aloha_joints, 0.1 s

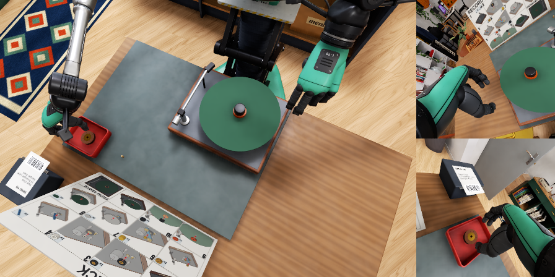R joints 101 30 -98 51 -121 81 -95, 701 -333 947, 0 -1 -100, 51 -86 1, 48, tips 15 15 124, 24 78 125, 6 78 125, -10 40 66, -21 39 59. L joints 149 74 -118 133 -98 76 -121, 434 220 1075, 1 -1 -100, -100 0 -1, 44, tips 15 -17 124, 24 -76 126, 6 -76 126, -9 -40 66, -21 -39 59. Torso joints 231. Base. Camera 745 163 1588, -25 -18 -95, -40 92 -6
[2.593, 1.296, -2.065, 2.324, -1.711, 1.319, -2.108, 0.46, 0.015, -0.017, 0.124, 0.024, -0.076, 0.126, 0.006, -0.076, 0.126, -0.009, -0.040, 0.066, -0.021, -0.039, 0.059, 1.767, 0.521, -1.718, 0.898, -2.108, 1.422, -1.667, 0.50, 0.015, 0.015, 0.124, 0.024, 0.078, 0.125, 0.006, 0.078, 0.125, -0.010, 0.040, 0.066, -0.021, 0.039, 0.059, 0.231, 0.000, 0.000, 0.000]

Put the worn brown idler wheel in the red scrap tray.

[2.594, 1.295, -2.064, 2.325, -1.711, 1.320, -2.106, 0.46, 0.015, -0.017, 0.124, 0.024, -0.076, 0.126, 0.006, -0.076, 0.126, -0.009, -0.040, 0.066, -0.021, -0.039, 0.060, 1.842, 0.627, -1.703, 1.101, -2.097, 1.472, -1.703, 0.51, 0.015, 0.015, 0.124, 0.024, 0.079, 0.125, 0.006, 0.079, 0.125, -0.010, 0.040, 0.066, -0.021, 0.039, 0.059, 0.231, 0.000, 0.000, 0.000]
